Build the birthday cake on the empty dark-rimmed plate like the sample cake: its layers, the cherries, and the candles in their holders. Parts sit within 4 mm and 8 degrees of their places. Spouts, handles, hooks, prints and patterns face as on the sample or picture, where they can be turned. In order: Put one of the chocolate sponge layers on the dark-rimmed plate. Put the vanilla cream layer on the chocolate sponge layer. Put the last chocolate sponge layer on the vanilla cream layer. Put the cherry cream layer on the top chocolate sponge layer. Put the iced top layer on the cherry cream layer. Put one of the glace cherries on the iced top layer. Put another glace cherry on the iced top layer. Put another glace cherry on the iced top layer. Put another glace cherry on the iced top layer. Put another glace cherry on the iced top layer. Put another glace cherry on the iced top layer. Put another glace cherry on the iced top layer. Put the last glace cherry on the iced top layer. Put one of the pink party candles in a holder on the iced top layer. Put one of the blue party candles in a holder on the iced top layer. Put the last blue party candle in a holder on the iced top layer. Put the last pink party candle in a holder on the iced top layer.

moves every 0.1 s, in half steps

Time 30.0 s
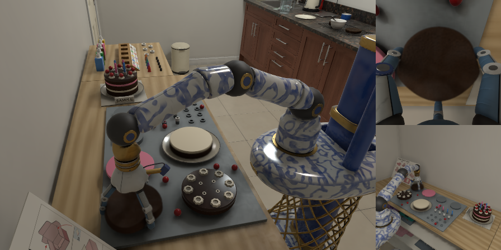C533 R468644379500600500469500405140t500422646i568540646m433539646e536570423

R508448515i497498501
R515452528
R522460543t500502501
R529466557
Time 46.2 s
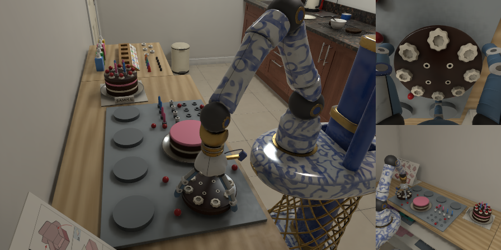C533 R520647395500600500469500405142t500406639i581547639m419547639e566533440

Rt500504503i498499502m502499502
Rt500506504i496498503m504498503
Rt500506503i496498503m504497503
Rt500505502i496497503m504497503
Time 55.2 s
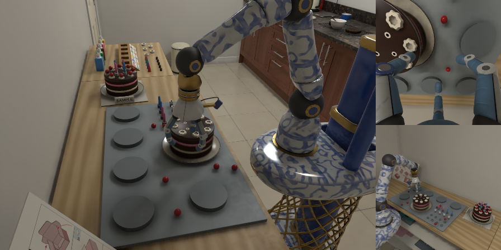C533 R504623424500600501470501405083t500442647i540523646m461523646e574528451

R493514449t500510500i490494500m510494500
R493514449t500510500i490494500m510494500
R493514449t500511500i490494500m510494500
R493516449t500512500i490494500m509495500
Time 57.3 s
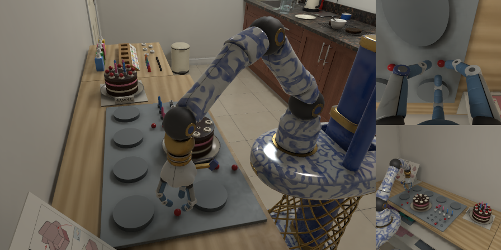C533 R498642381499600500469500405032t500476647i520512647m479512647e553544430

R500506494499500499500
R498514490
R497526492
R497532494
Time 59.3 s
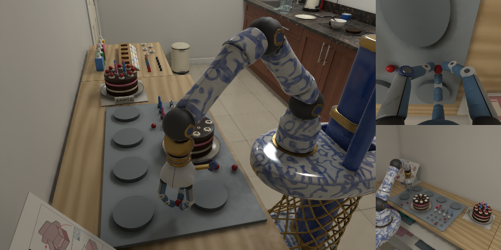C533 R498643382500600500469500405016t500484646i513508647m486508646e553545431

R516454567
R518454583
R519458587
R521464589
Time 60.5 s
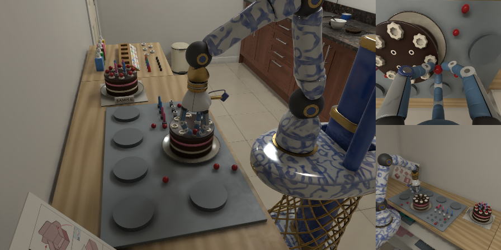C533 R511623439500600499469499405015t500484646i513508647m486508646e583524455

R510504537
R505510518
R500514506t500504498i494496497m506497497
R499512501t500501499i498499499m502499499
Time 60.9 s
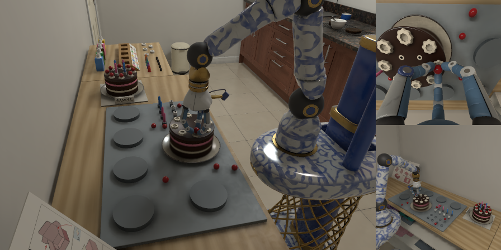C533 R512625442500600499469499405016t500483646i513508647m486508646e583524456

Rt500499500i501500500m499500500
Rt500499500i501501500m499501500
Rt500498500i501501500m498501500
Rt500498500i502501500m498501500
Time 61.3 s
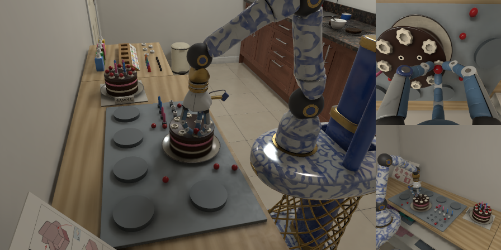C533 R512625442500600500469500405020t500481646i515509647m484509646e583524456

Rt500497500i503502500m497502500
Rt500498500i504502500m497502500
Rt500498500
hold
hold
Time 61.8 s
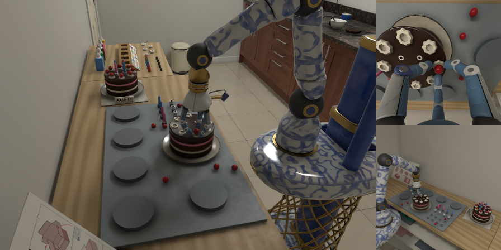C533 R512625442500600500469500405028t500478646i519511647m481511646e583524456

hold
R500490500
R501476499t500498500i501501499m498501500
R503466497
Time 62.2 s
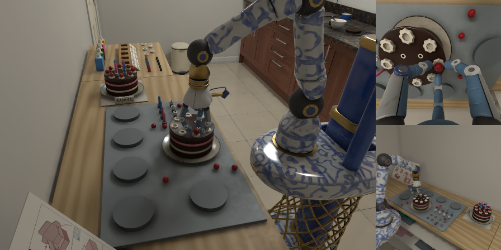C533 R512622442500600500469500405030t500477646i520511646m480511646e584524455

R505466494i501501500
R517484485
R532508472501500499500
R543534461
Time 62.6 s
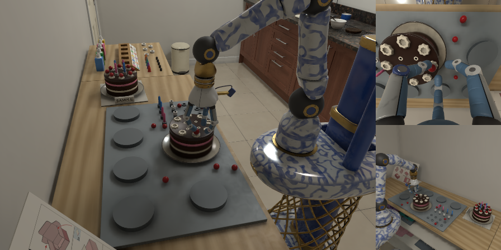C533 R517620438500600500469500405032t500476646i521512647m479512646e589523455

R551554455
R550564456500500500500
R543568461
R530564471
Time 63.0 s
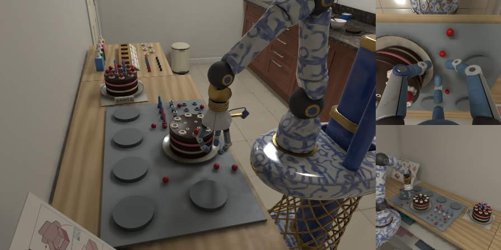C533 R527635428500600501469501405032t500476646i521512647m479512646e588523453

R519554482
R511538491
R506522497
R503510500
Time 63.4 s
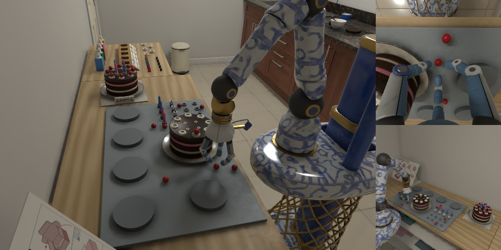C533 R529643427500600500469501405032t500476646i521512647m479512646e584524452

R500502500
hold
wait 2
R500506500
R497516500
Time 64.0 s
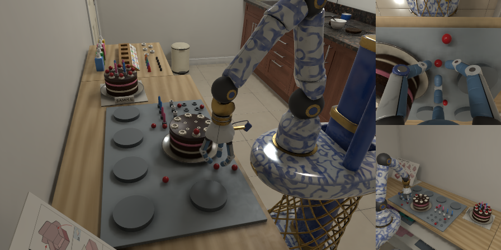C533 R529644427500600500469500405032t500476646i521512647m479512646e583524452

R497526500
R500532500
R500526500
R500516500t500502500i498498500m502499500
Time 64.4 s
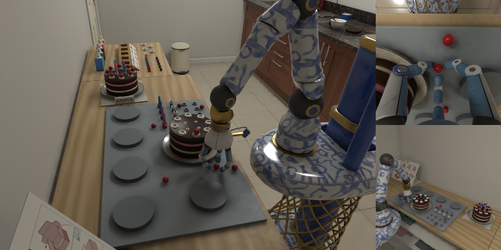C533 R529650426500600500470501405032t500476646i521512647m479512646e578526451

R500508500t500504500i496497500m504498500
Ri496497500m504498500
Rt500504501i495498500m504498500
R499500501t500504501i495498500m504498500
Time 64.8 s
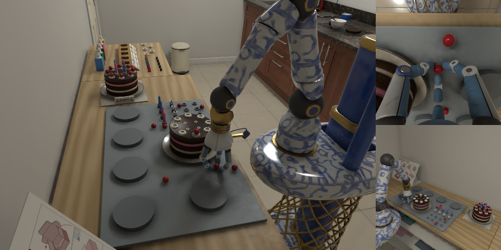C533 R529650427500600500469500405021t500481647i516509647m484509647e577526451

Rt500504500i495498500m504498500
R500500500t500506500i495497500m504497500
Rt500503498i497498498m503498498
Rt500506497i493495495m507496496
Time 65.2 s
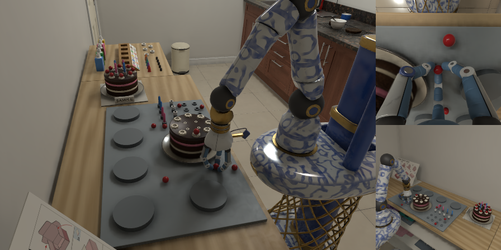C533 R529650427500600500469500405017t500483647i514508647m485509647e577526451

R500500500t500507496i491494494m509495495
R500490500
R501476501t500506497i492495496
R499458504
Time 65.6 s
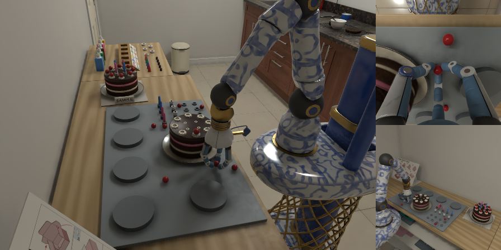C533 R529647427500600500469500405015t500484646i513508646m486508646e579526451

R497440509
R494428521
R488424536
R483430550500500500500
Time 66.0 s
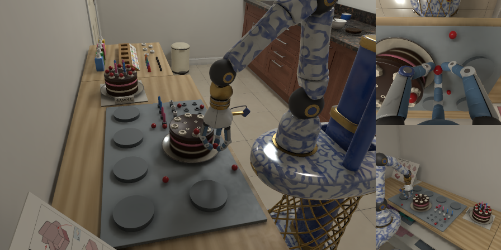C533 R527631433500600500469500405015t500484646i513508646m486508646e591523453

R479438560
R479452563
R480470559
R484492546
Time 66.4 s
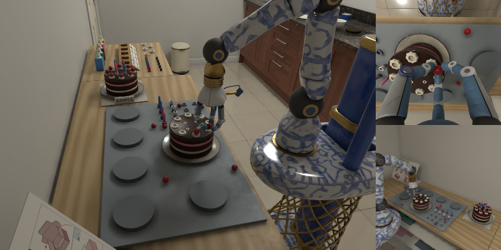C533 R523622446500600500469500405015t500484646i513508646m486508646e595522455

R490508531
R495516517501500501500
R499516504t500504498i494497497m506497497
R500510500t500501499i498499499m502499499
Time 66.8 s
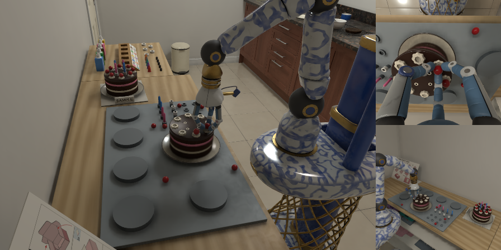C533 R522625449500600500469500405016t500484646i513508646m486508646e593522456

Rt500499500i501500500m499500500
Rt500499500i501501500m499501500
R500500500t500498500i501501500m498501500
Rt500498500i502501500m498501500
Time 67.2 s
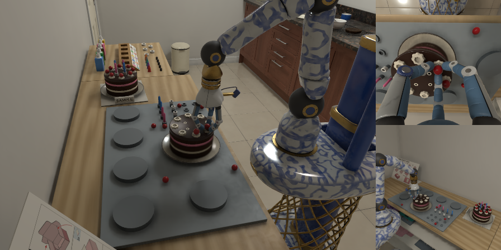C533 R521625449499600500469500405020t500481646i515509646m484509646e593522456

Rt500496500i503502500m497502500
Rt500497500i504502500
Rm498501500
hold
hold
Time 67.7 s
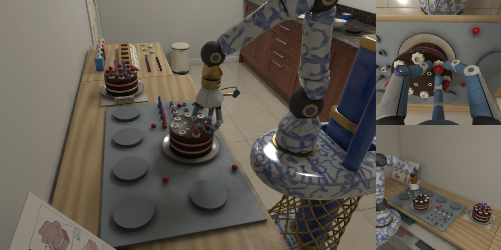C533 R521625449499600500469500405028t500478646i519511646m481511647e593522456

R500490500
R500478500t500498500i502501500m498501500
R500470500
R503470497
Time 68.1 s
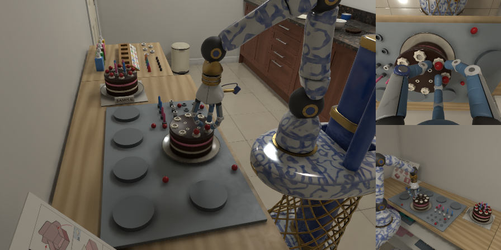C533 R522621449499600500470500405031t500477646i520512646m480512647e595522455

R511486488
R521504478
R532526467
R541542456
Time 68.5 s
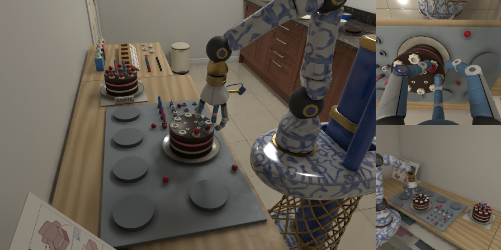C533 R526622444499600500470500405032t500476646i521512647m479512647e599522455

R550550450
R552554448499500499500
R550554450
R544552453
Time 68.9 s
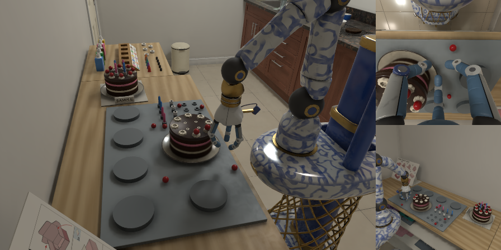C533 R537634433500600500469500405032t500476646i521512647m479512647e599522453

R537544461
R530534471
R519522482
R510512490
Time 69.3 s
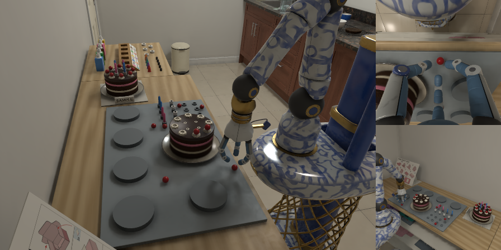C533 R544642426500600500469500405032t500476646i521512647m479512647e597522452

R504506496
R501502499
hold
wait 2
R499506499
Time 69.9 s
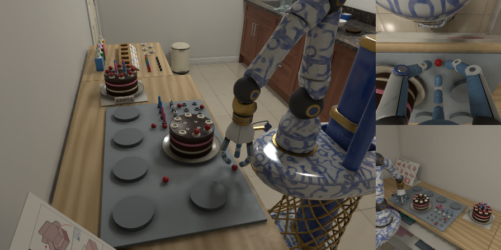C533 R544643425500600500469500405032t500476646i521512647m479512647e596522452

R499516499
R500526500
R500532500
R500526500
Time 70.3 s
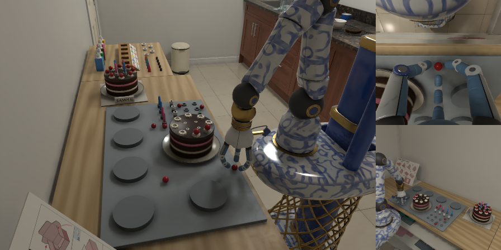C533 R544648425500600500469500405032t500476646i521512647m479512647e590523451

R500516500t500502500i498499500m502499500
R500508500t500505500i496498500m504498500
R500504500i496498500m504498500
Rt500505500i496497500m504497500
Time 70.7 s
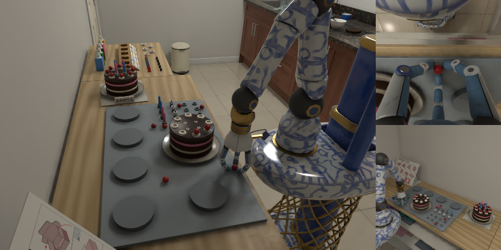C533 R544650425500600500469500405025t500480646i518510647m482510647e588523451

Rt500504500i496497500m504497500
Rt500504500i496497500m504497500
Ri498499500m505498500
Rt500502499i496498498m504498498
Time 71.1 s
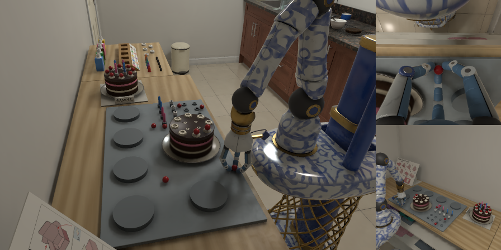C533 R544650425500600500469500405018t500483647i515509647m485508647e588523451

Rt500505497i492495495m508496495
R500498500t500506497i491495495m508495495
R500490500i492496496
R500478500
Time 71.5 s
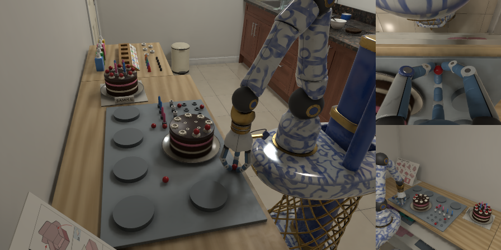C533 R544650425500600500469500405016t500484646i514508646m486507646e589523451

R499458504
R495442511
R485434524501502499500
R477432539
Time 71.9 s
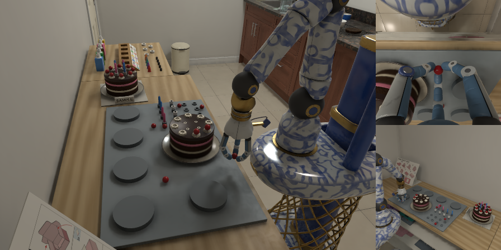C533 R543638428500600500469500405016t500484646i514508646m486507646e599522453

R469432550
R465434560
R461442568
R457450572
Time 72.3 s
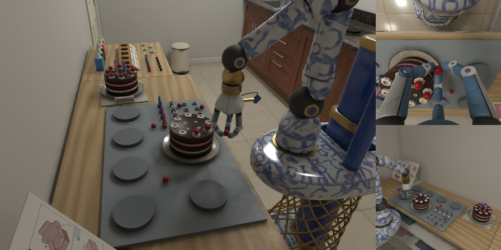C533 R535623441500600500469500405016t500484646i514508646m486507646e606522454

R455460573
R460474569
R466494559
R472510547
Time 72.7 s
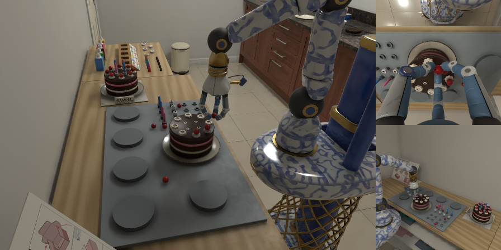C533 R526618456501600500469500405016t500484646i514508646m486507646e601522456

R481524532
R489534517
R496530507
R499520501t500504498i495497497m505497497
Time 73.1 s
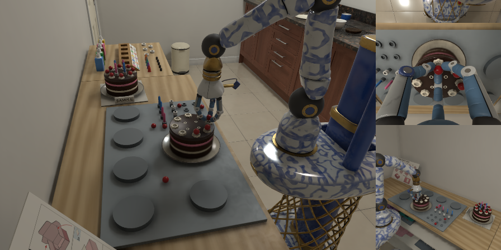C533 R523624461501600500469501405016t500484646i514508646m486507646e595522457

R500510500t500501499i498499499m502499499
R500504500t500499500i501500500m499500500
Rt500499500i501501500m499501500
Rt500498500i502501500m498501500
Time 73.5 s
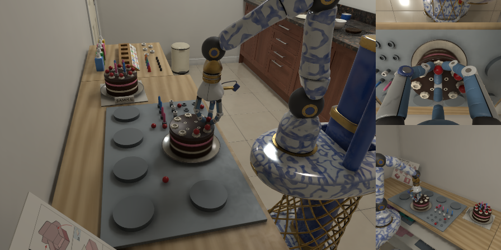C533 R524625461500600501469501405019t500483646i515508646m485508646e594522457

Rt500498500i502501500m498501500
Rt500496500i503502500m497502500
hold
hold
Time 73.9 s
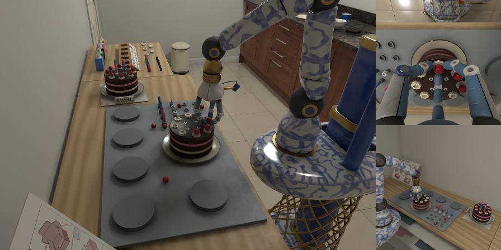C533 R524625461500600501469501405026t500479646i518510646m482510646e594522457

Rt500499500i501501500m499501500
hold
R500498500t500498500i502501500m498502500
R500488500
R499478499
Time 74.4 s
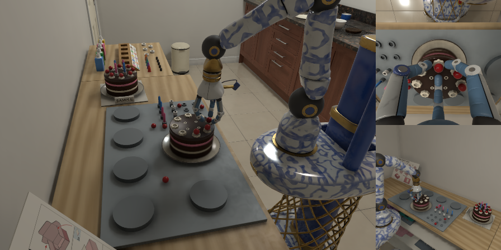C533 R523624461500600501469501405031t500477646i520511646m480512646e595522457

R494468492
R488464483
R478470468
R468480456
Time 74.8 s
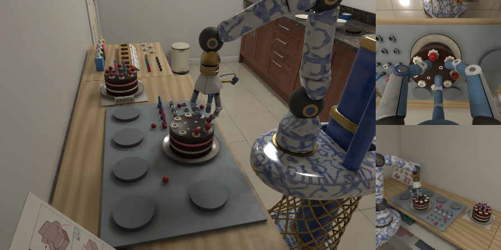C533 R520617455500600501469501405032t500476646i521512646m479512646e596522456

R454494440
R447504428
R444514422499498501500
R444522422e432518496
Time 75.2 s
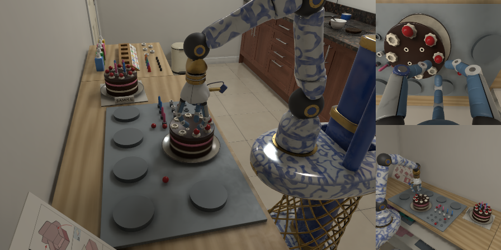C533 R508618439501600501470501405032t500476646i521512646m479512646e584524455

R444528422
R443534424
R445540424
R448546429
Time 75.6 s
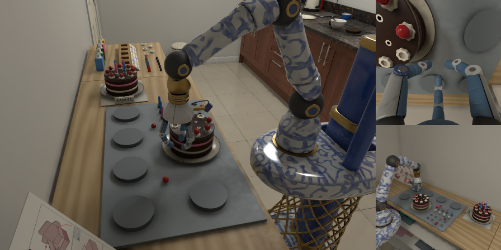C533 R496626422501600501469501405032t500476646i521512646m479512646e567530451

R453552436
R460554446
R471552461
R479546475
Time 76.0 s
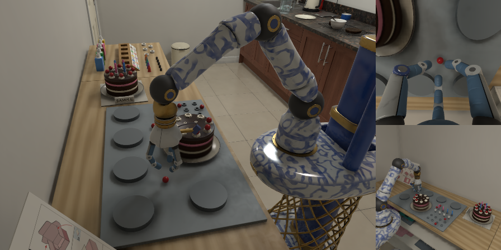C533 R488638412501600501469501405032t500476646i521512646m479512646e554539445

R490534488
R497522494
R500510500499500501500
hold
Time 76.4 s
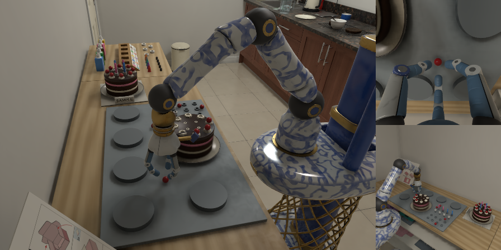C533 R487642411500600501469501405032t500476646i521512646m479512646e551542444

hold
R500500500
hold
hold
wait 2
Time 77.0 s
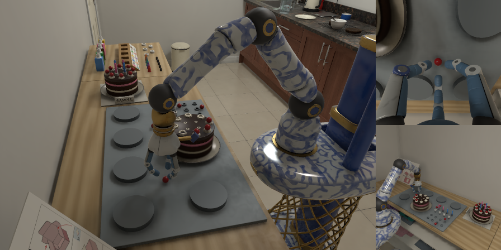C533 R487642411500600500469500405032t500476646i521512646m479512646e551541444

R501508501
R503516503
R503526503
R501532501
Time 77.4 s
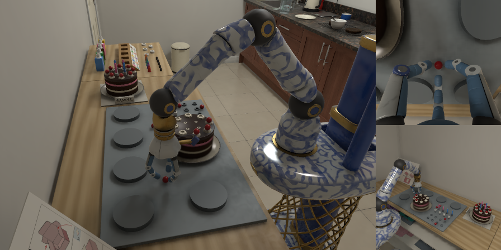C533 R488647411500600500469500405032t500476646i521512646m479512646e550542444

R500526500
R500516500t500502500i498499500m502499500
R500508500t500504500i496498500m504497500
R499504501499500499500t500504500
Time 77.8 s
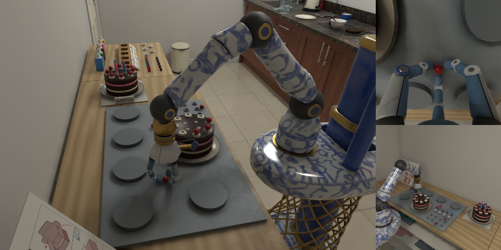C533 R488650411500600500470500405026t500479646i518510646m482511647e549544443

Rt500504500i496498500m504497500
R501500501500500500500t500504500i496498500m504498500
Rt500504500i496498500m504498500
Rt500504500i496498500m504498500
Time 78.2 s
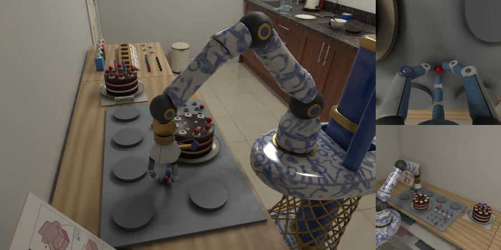C533 R488650411500600500469500405018t500483647i515509647m485509647e549544444

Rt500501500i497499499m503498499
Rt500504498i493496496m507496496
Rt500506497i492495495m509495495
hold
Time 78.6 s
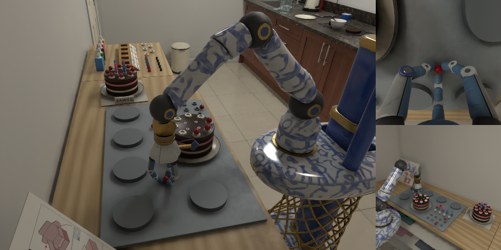C533 R488650411500600500469500405016t500484646i514508646m486508646e549544444

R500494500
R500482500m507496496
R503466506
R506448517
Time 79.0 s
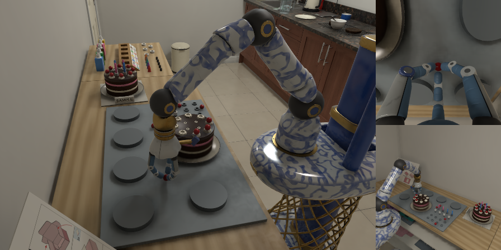C533 R488646412500600500469500405013t500485646i513507645m487507646e550542444

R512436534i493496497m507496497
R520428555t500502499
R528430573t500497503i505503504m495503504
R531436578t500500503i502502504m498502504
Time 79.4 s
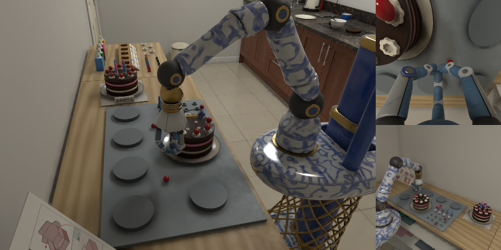C533 R493630425500600499469499405006t500488646i509505645m491505645e561534451

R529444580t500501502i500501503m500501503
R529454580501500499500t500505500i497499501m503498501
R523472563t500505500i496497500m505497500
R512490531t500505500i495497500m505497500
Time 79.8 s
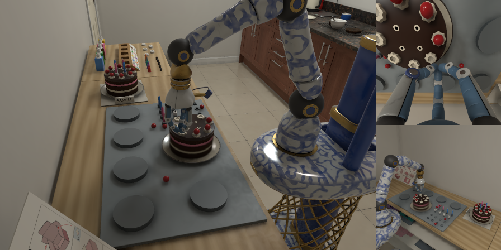C533 R498621439500600499470499405001t500492647i508505647m492504647e572528456

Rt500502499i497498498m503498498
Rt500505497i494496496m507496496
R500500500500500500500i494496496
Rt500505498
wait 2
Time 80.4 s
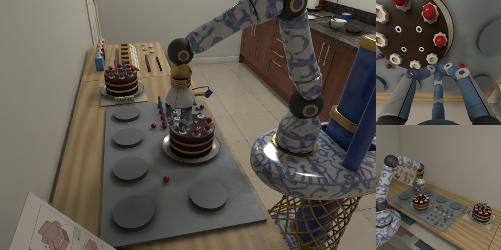C533 R498621440500600500469500405000t500493647i507504647m494504647e573528456

hold
R500490500
R500482500
R497488492t500500499i499499499m501499498
